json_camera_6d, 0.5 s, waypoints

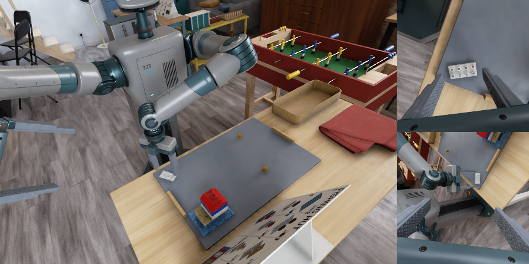R -313 61 505, 42 6 91, -32 94 9, 128. L -128 144 882, 10 75 65, 91 20 -37, 78. Camera 732, -10 -75 -65
{"right": {"position": [-0.313, 0.061, 0.505], "rotation": [0.852, 0.324, -0.412, -0.316, 0.944, 0.088], "gripper": 0.128}, "left": {"position": [-0.128, 0.144, 0.882], "rotation": [0.407, -0.631, 0.661, 0.908, 0.201, -0.368], "gripper": 0.078}}

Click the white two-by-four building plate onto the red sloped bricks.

{"right": {"position": [-0.313, 0.061, 0.505], "rotation": [0.852, 0.324, -0.412, -0.316, 0.944, 0.088], "gripper": 0.128}, "left": {"position": [-0.124, 0.170, 0.906], "rotation": [0.407, -0.631, 0.660, 0.908, 0.201, -0.368], "gripper": 0.078}}
